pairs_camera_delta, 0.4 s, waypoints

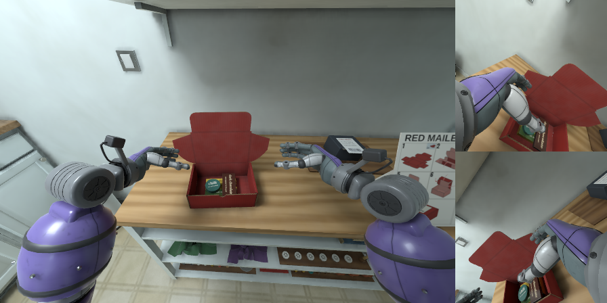R 154 10 428, -89 -3 46, 42 -47 77, 81, tips 15 -1 124, 21 95 126, 4 95 126, -13 95 121. L -144 22 453, 79 10 60, 53 36 -76, 87, tips 15 5 124, 21 -98 126, 4 -98 125, -12 -98 121. Base. Head -3 39. Camera 501, 0 -78 -63

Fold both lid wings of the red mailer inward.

R: position x=-11 y=-10 z=+13 rotation rx=-9.3 ry=+2.1 rz=+12.6 grip=+2 thumb thumb_x=+0 thumb_y=+0 thumb_z=+0 index index_x=+0 index_y=+1 index_z=+0 middle middle_x=+0 middle_y=+0 middle_z=+0 ring ring_x=+0 ring_y=+1 ring_z=+0 | L: position x=-26 y=-15 z=-14 rotation rx=+0.5 ry=+1.8 rz=-17.0 grip=+4 thumb thumb_x=+0 thumb_y=+2 thumb_z=+0 index index_x=+0 index_y=-2 index_z=+0 middle middle_x=+0 middle_y=-1 middle_z=+0 ring ring_x=+0 ring_y=-3 ring_z=+0 | base forward=+0 left=+0 turn_left=+0.0 | head pan=+0.1 tilt=+0.0
